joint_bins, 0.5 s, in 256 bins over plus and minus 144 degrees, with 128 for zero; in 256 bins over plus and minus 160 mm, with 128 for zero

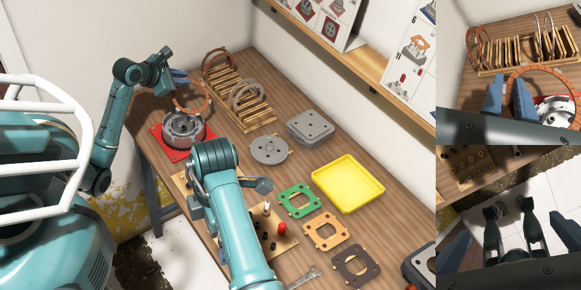R joints 112 25 -81 109 -65 100 -93, 349 -49 288, 0 0 -100, 0 -100 0, 110. L joints 13 20 42 118 24 -86 138, 449 540 152, 78 29 -56, 5 -91 -41, 15. Torso joints 401. Base. Camera 214 -482 1047, 21 63 -75, 95 -32 0

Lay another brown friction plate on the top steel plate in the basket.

128 128 128 128 128 128 128 255 123 116 139 132 138 131 133 0 128 128 128 128
